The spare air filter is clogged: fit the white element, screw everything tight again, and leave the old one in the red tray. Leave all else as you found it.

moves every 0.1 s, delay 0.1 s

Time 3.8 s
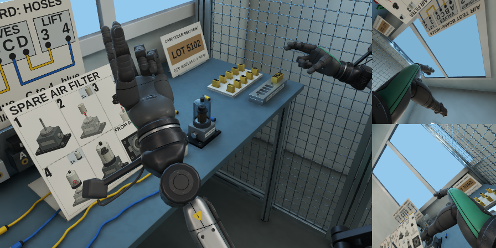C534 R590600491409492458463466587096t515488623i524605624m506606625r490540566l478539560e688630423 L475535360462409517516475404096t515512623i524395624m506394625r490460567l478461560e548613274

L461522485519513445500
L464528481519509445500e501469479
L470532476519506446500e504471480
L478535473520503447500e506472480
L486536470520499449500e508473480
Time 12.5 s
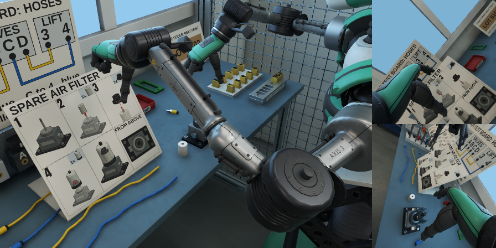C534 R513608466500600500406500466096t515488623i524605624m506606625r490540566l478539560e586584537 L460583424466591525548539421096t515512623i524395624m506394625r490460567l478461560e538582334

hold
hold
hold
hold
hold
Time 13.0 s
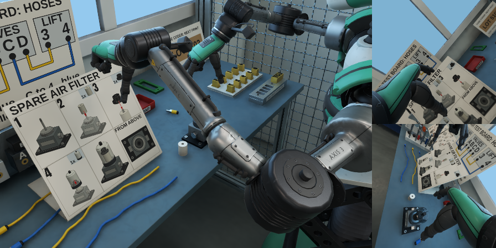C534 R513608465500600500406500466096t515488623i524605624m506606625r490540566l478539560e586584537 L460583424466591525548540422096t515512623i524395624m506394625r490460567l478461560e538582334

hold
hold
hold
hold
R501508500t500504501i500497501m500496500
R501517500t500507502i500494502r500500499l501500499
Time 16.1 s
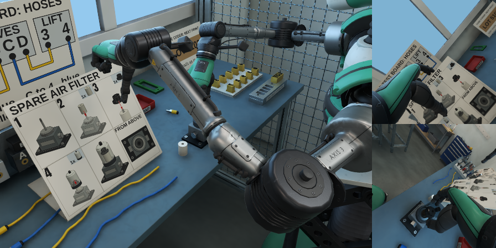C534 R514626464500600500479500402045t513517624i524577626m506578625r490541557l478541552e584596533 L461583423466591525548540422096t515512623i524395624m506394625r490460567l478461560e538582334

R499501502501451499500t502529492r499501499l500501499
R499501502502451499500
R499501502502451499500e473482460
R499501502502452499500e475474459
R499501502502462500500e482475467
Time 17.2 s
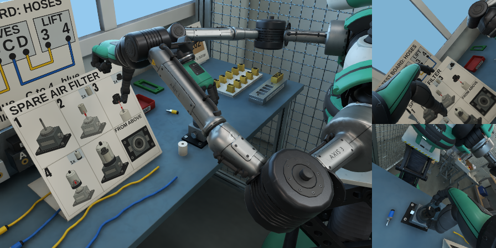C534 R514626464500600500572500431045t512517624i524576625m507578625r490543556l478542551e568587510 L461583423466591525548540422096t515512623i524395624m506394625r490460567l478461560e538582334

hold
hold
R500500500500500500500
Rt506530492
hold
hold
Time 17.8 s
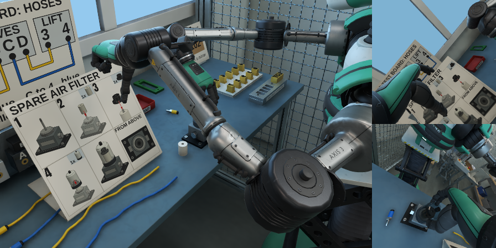C534 R514626464501600499573498431045t513517624i524576625m507577625r490543556l478542551e568587509 L460583423466591525548540422096t515512623i524395624m506394625r490460567l478461560e538582334

Rt505529493i498486497m499484496
R500500501501503501500t502514498i499493499m500492499
R500501501501507501500t499500500i500500501m501500500
R499501501501510501500t499499500i500501500m500501500
R499501500500514500500t500499500i500501500m500502500
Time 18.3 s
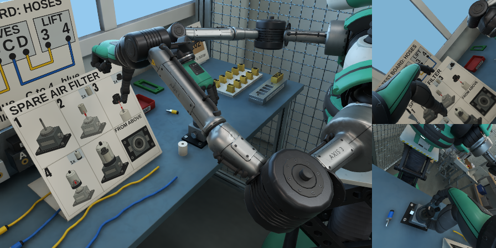C534 R514626464500600500568500427048t513515624i525577626m507579626r490543556l478542551e569587512 L461583423466591525548540422096t515512623i524395624m506394625r490460567l478461560e538582334

R499501499500530501500t501498500i500502500m500501500
R499500499500547501500t501497500i500503500m500503500e525509544
R500499500499556501500t501491500i499509500m500509500r500499502l500499501
R502499500498558501500t501490500i499511500m499511500r500498506l501498505e535502546
R502498500498558501500i499508500m499506500r500499505l500498504
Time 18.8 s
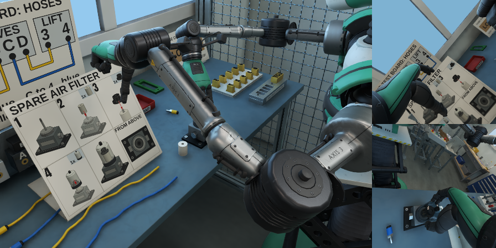C534 R513626464501600501508501400061t514509624i524584626m507586626r490542557l478541551e580591530 L460583424466591525548540422096t515512623i524395624m506394625r490460567l478461560e538582334

R502498499498557502500t501497500i500503500r500499503l501498506
R501499499498555502500r500498504
R501499499498554502500l501500504
R501499500498553501500l501500502e506491506
R501499500499554501500r500500502
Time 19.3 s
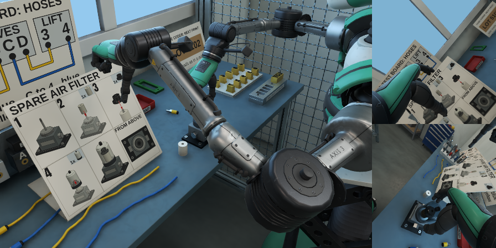C534 R513626464500600500422501438071t515504624i524590626m506589626r490539564l479539559e590585541 L460583423466591525548540422096t515512623i524395624m506394625r490460567l478461560e538582334

R500499499499556501500r500501501l500500501
R499498499500557501500r500501501
R500499499500558501500e471490471
R500499500500558500500t500501500i500501500m500499500e469487465
R500499500500546500500t500506500i500495500m500493500
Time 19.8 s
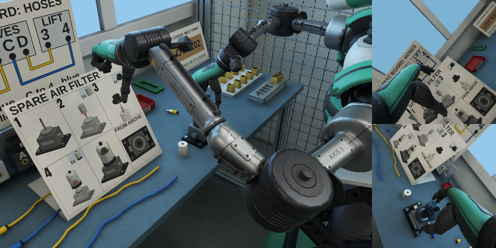C534 R514626464500600499405500530071t515504624i524590626m506589626r490540566l478539560e580581530 L460583423466591525548540422096t515512623i524395624m506394625r490460567l478461560e538582334

R500500500501530500500t500512500i500490500m500488500
R500500500501515500500t500512500m500488500
Rt500511500i500490500m500489500
Rt500503500i500495500m500494500
Rt500497500i500494500m500500499
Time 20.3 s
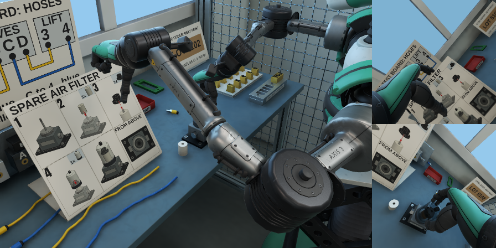C534 R514626464499600500423500563049t515514625i524578626m506577626r490540566l478539560e575581524 L460583423466591525548540422096t515512623i524395624m506394625r490460567l478461560e538582334

Rt500504499i499497499m500496498
R501500500500498499500t501514498i499493499m500492498r500501498l501500498
R501500500500490500500t501524496i499490498m500488497r500500497l501500497
R501499500500478500500t501523496i499489498m500488497
R501499500501461500500t501524496i499487498m500487497r500500497l501500497e522499528
R500500500501448499500m500486497r500500497
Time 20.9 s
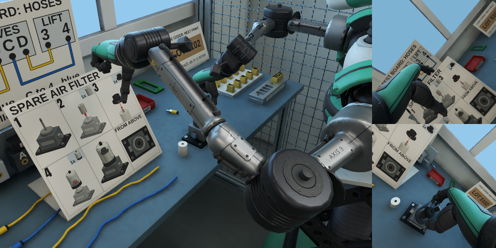C534 R513626464500600500411500546046t515515624i524577625m506576625r490540563l479539557e579581530 L460583423466591525548540422096t515512623i524395624m506394625r490460567l478461560e538582334

R501500500501441499500l501500498
R501500500500441499500t501524495r500500497l500500498
R501500499500443500500e520504518
R501500499500446500500t501523495r500501497l500500498
R501500499500448499500
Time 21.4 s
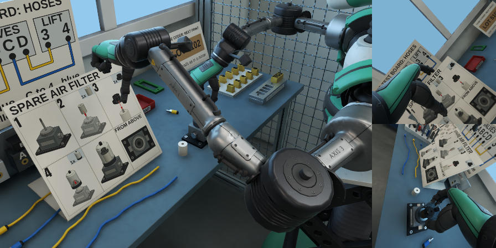C534 R513626464500600501413500452046t515516625i524576626m506576626r490540559l479539554e590583541 L460583423466591525548540422096t515512623i524395624m506394625r490460567l478461560e538582334

R500501499500449499500l500501498
R500501499500447499500
R500501500501443499500m500487496r499501499
R500501500501441498500
R500501499502440498500t501524495r500501499l500501499e464496456
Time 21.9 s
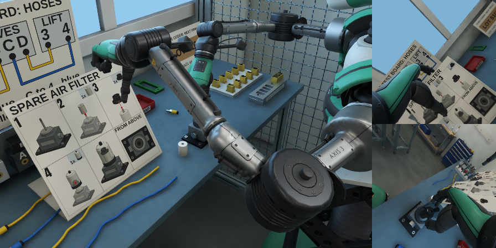C534 R513626464500600500487500401046t515515625i524576626m506575626r490541557l478540552e580590530 L461583423466591525548540422096t515512623i524395624m506394625r490460567l478461560e538582334

R500501499502440499500e464486450
R499501500502440499500
R499500500502454499500t500524495m500489497r500501499l500501500
R500500500502477500500
hold
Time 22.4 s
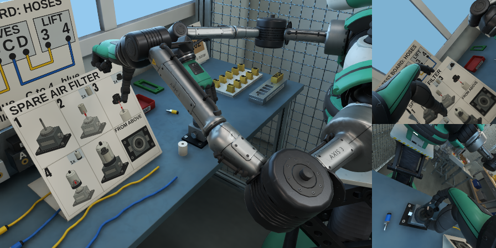C534 R513626463500600499571499429046t517515625i524576626m506575625r490542556l478542551e568586509 L461583423466591525548540422096t515512623i524395624m506394625r490460567l478461560e538583334

R499501501501499500500t498525495
hold
hold
R500500500500500500500
hold
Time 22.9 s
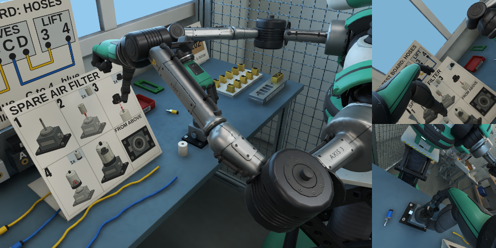C534 R513626463501600499572499431046t517515625i524576626m506575625r490543556l478542551e568586509 L461583423466591525548540422096t515512623i524395624m506394625r490460567l478461560e538583334

hold
hold
R500500500500500500500
Rt498524495
hold
hold
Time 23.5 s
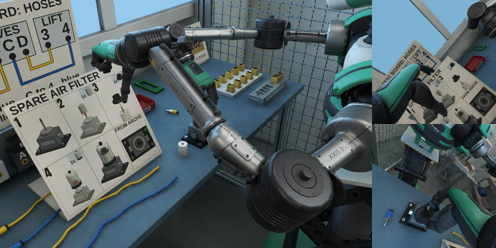C534 R513626463501600498572498431046t516515624i524576626m506575625r490543556l478542551e568586509 L461583423466591525548540422096t515512623i524395624m506394625r490460567l478461560e538583334

R500500500501503501500t499522495i499489498m500489497
R499501500502506501500t499510499i499495499m500495499
R499501500501510501500t501500500i500501500m500500501
R499501500500515501500t501499500m500501500
R500501501500530501500t501499500i500502500m500502500
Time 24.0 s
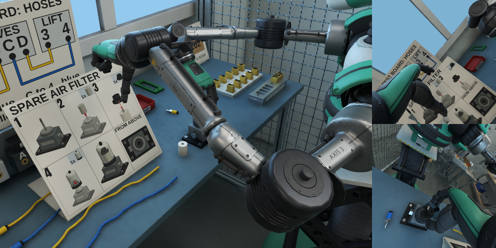C534 R513626463500600500567500426047t515514624i525576625m506576626r490543556l478542551e569586511 L461583423466591525548540422096t515512623i524395624m506394625r490460567l478461560e538583334

R500501501500546500500t501498500i500502500m500502499e525507544
R502500502499556500500t501497500i500504500m500504500
R502499501498559501500t500492500i499510500m500511500r500500503l501498502
R502498500498559502500t500492500i499511500m500511500r500499503l500499503e535495541
R502498500498558502500i499507500r500498507l501498506
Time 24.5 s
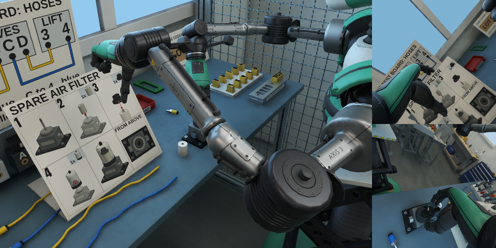C534 R513626464500600501487501401062t515508625i524585626m506584626r490542557l478541552e584588534 L461583424466591525548540422096t515512623i524395624m506394625r490460567l478461560e538583334

R501498500498555501500t500498500r500499504l500499503
R501499499498552501500l501498503
R501500499499552501500r500500502l501499503e505489504
R501499500499553501500
R500499500499556501500r500500502
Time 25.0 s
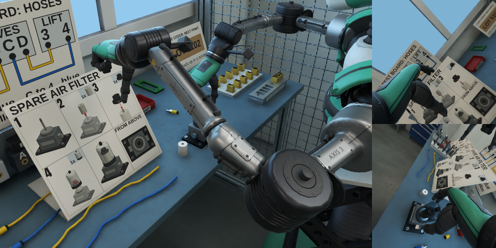C534 R514626464501600500412501453071t515504625i524589626m506589625r490541563l479539558e590582540 L461583423466591525548540422096t515512623i524395624m506394625r490460567l478461560e538583334

R499499500499558501500r500500502
R499499499500558501500
R499499500500558500500m500499500r500499502e468486463
R500499500501548500500t500506500i500495500m500494500
R500499500501532500500t500511500i500489500m500488500
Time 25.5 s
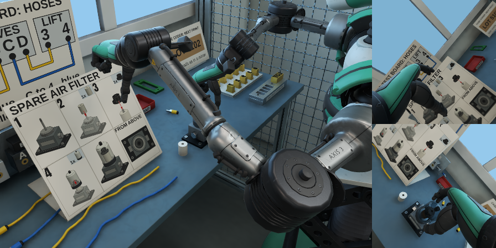C534 R513626464500600498412501547070t515504625i524589626m506589625r490540566l479539559e577577527 L460583423466591525548540422096t515512623i524395624m506394625r490460567l478461560e538583334

R501500500501517500500t500511500i500489500m500488500
Rt500511500i500489500m500488500
Rt500508500i500495500m500500499
Rt500502500i500498500m500497499
Rt501511498i499495499m500494498r500500498l500501498
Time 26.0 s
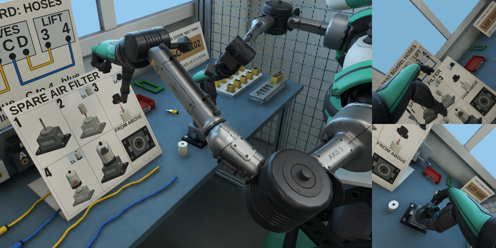C534 R513626464499600500424500565049t515515625i524578626m506579625r490540566l479539559e575577523 L460583423466591525548540422096t515512623i524395624m506394625r490460567l478461560e538583334

R501500500500498499500t501519496i499490498m500488497r500500497l500500497
R501500500500491499500t501521496i499488498
R501499500500479500500t501522496i499486498m499485497r500500497l501500497e511497515
R501499500501462500500t500522495r500500497
R501500500501448499500l501501498
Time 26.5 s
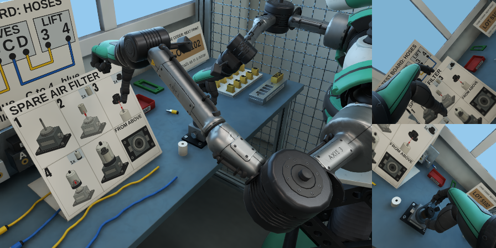C534 R513626464500600500409500542046t516516624i524577626m506577625r491540562l479539555e579577529 L460583423466591525548540422096t515512623i524395624m506394625r490460567l478461560e538583334

R502500500501441499500m500487497r500500497l500500498e531507534
R502500500500441500500
R501500500500443500500r499500497l500501498
R501500500500446499500
R500500500500447499500
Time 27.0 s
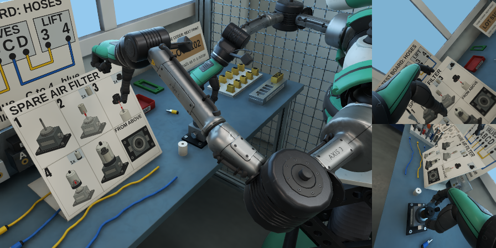C534 R513626464500600501415501447046t516516624i524577626m506577626r490540558l479540552e590582541 L460583423466591525548540422096t515512623i524395624m506394625r490460567l478461560e538583334

R500501500500448499500r500501499l500501499
R500501500500446499500
R500501500501443499500
R499501500501441498500t500523495i498488498r500501499l500501499
R499501500501440498500e464500456
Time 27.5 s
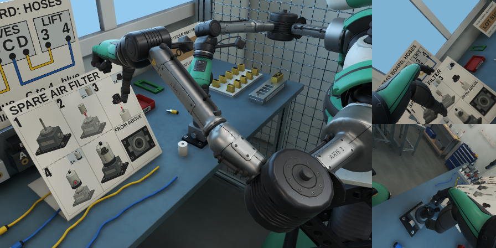C534 R513625464499600500495500400046t516516624i524576625m506577625r490541557l478541551e581589532 L461583423466591525548540422096t515512623i524395624m506394625r490460567l478461560e538583334

R499501500501439498500
R499501499502439499500r500502499
R499500499502452499500
R499500499502475499500
R499501500502492500500t497524495
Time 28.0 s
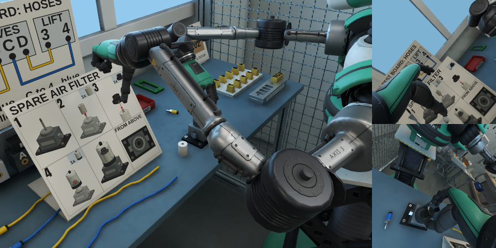C534 R513625464501600499571499430046t518516624i524576625m506576625r490543556l478542550e568586509 L460583423466591525548540422096t515512623i524395624m506394625r490460567l478461560e538582334

hold
hold
R499500500500500500500
hold
hold
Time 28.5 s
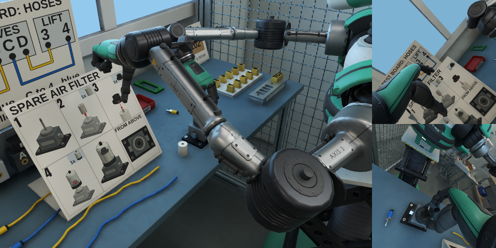C534 R513625464501600499573499431046t517516624i524576625m506576625r490543556l478542550e568586509 L461583423466591525548540422096t515512623i524395624m506394625r490460567l478461560e538582334

hold
R499500499501503500500t497520496i499490498m500490497
R498501499501507500500t499508499i500496499m500496499
R499501499501510501500t501500500i500501500m500501500
R499501499501515501500t501499500
R499501500501531501500t500498500i499502500m500501500
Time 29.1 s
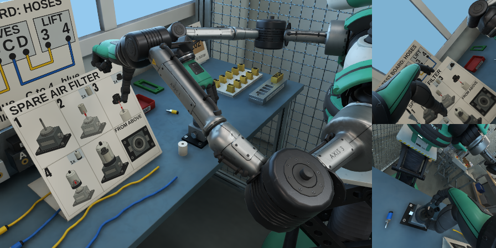C534 R513625464500600499566500425049t517514624i524577625m506578625r490543556l478542550e569587513 L461583423466591525548540422096t515512623i524395624m506394625r490460567l478461560e538582334

R500501500500548500500t500498500i499502500m500502500e526509545
R502500501499557501500t500496500i500504500m500504500
R503499501498559501500t499491500i500509500m500509500r500499502l500499501
R502498501498559501500t499491500i500510500m500509500r500498506l501498505e535496541
R501498500498559501500t499495500i500507500m500507500r500498505l501497505
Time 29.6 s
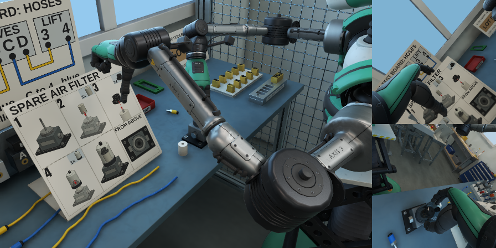C534 R513626464500600501486501401063t516507624i524585626m506584625r490542557l478541551e584590534 L461583424466591525548540422096t515512623i524395624m506394625r490460567l478461560e538582334

R501499499498556501500r500498504l500498506
R501499499498553502500r500498503
R501499499499552501500r500499503l500500503e505492504
R501498500499554501500
R500499499499556501500r500500502l501500502
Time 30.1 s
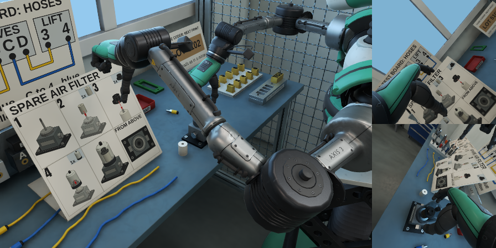C534 R514626464501600500411501454070t515504624i524589626m506589625r490539564l478539558e589584540 L461583423466591525548540422096t515512623i524395624m506394625r490460567l478461560e538582334

R499499500500558501500r500500502
R499499499500559501500e469490469
R499499500500559501500t500501500m500499500r500501501e467487462
R499499500501549500500t500506500i500494500m500494500
R499499500501532500500t500512500i500489500m500488500
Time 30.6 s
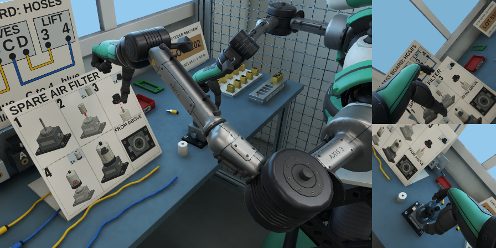C534 R514626464499600498413500550070t515504624i524589626m506589625r491540566l479539560e577580526 L460583423466591525548540422096t515512623i524395624m506394625r490460567l478461560e538582334

R501500500501515499500t500512500i500489500m500488500
R501500501501502499500t500511500i500489500m500489500
R501499501501483499500t500503500i500495500m500499500
R501499500501463500500t500503500i500498500m500497499e520498527
R502500500501450500500t500513498i499495499m500494498r499500498l500500498
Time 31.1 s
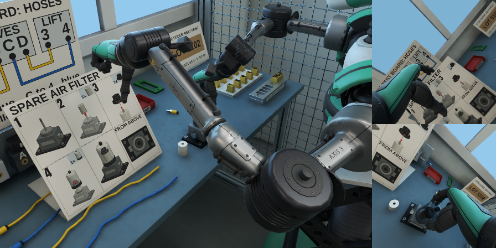C534 R513626464500600500416500554049t516514625i524578626m506579626r491540566l479539560e578580528 L460583423466591525548540422096t515512623i524395624m506394625r490460567l478461560e538582334

R502500500501445500500t500521496i499491498m500489497r500500497
R501500500500444499500t500522495i499489498m500489497l501500497
R501500500500444499500t500523495i499486498m500486496r500500497l501501497e523507522
R501500500500446500500r500500497
R501500500500447500500m500486497l500500498
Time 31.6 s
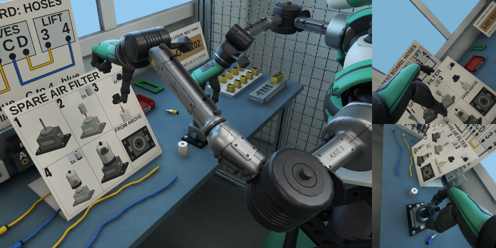C534 R514626464501600500404501473046t516517624i524577625m506578625r490540563l479539557e588583539 L460583423466591525548540422096t515512623i524395624m506394625r490460567l478461560e538582334

R500500500500447500500r500500497l500500498
R500500500500446499500
R500500500501445499500i499488498r500501497l500501498
R499500500501444499500
R499499500501445500500
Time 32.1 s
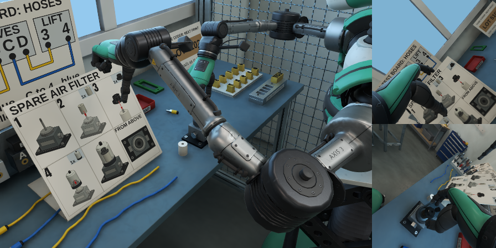C534 R514625464500600500474500403046t515516624i524576625m506577625r491541558l479540553e583590533 L460583423466591525548540422096t515512623i524395624m506394625r490460567l478461560e538583334

R499499500501445500500i498489498r499501498l500501498e468496459
R499499499501445499500
R499498499502445499500
R499498499502456500500m500488497r500502499l500501499
R500498499502476500500
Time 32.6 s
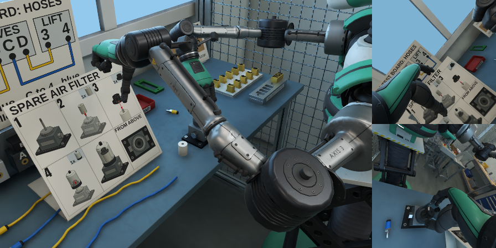C534 R514625464501600499563499423046t517515624i524576625m506576625r490542556l478541551e569587511 L461583424466591525548540422096t515512623i524395624m506394625r490460567l478461560e538582334

R500498499
hold
hold
R500499499500500500500
hold
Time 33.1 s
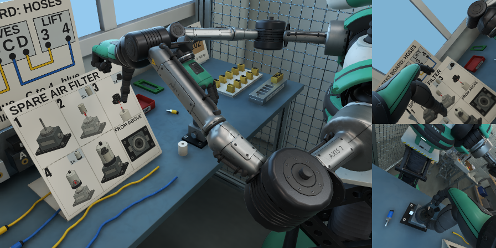C534 R514625464501600499572499431046t517515625i524576625m507576625r490543556l478542551e568587509 L460583424466591525548540422096t515512623i524395624m506394625r490460567l478461560e538582334

Rt497524495
hold
Rt498521496i499491499m500490498
R500499499501503501500t499509499i500496500m500496499
R500499499502506501500t501500500i500501500m500501500e503496507
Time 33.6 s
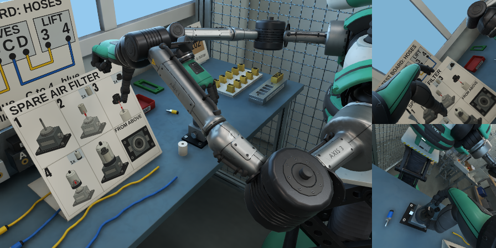C534 R514625464501600498572498431046t517515624i524576625m507577625r490543556l478542551e568587509 L460583424466591525548540422096t515512623i524395624m506394625r490460567l478461560e538582334

R500499499502509501500t501499500
R500500499501512501500t501499500i499502500m500502500e506496514
R500501500500527501500t500499500i500503500m500502500
R500501501499545501500t500497500i500505500m500505500
R501500502499557501500t500491500i500510500m500509500r500499502l500499501
